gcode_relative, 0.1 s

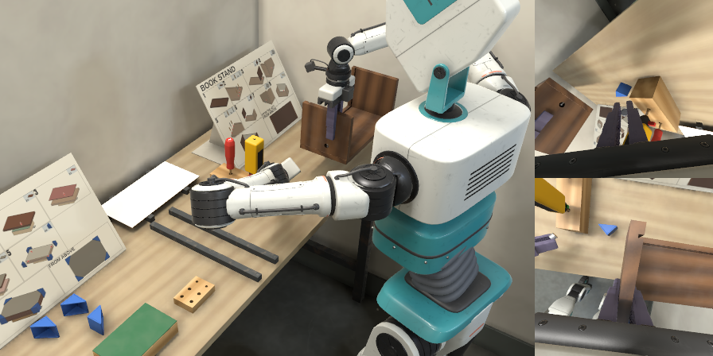R 477 -111 1003, 0 2 -100, 26 -97 -2, 16. L 483 96 925, 56 -56 -61, 26 82 -51, 13. Base. Camera -538 1021 1947, 61 -53 -59, -65 -76 0

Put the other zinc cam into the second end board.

T1 G91 G1 X0.0 Y0.0 Z0.0 A0.0 B0.0 C0.0 S0.0
T2 G91 G1 X-1.2 Y-14.7 Z2.4 A3.7 B-5.3 C-7.0 S0.5
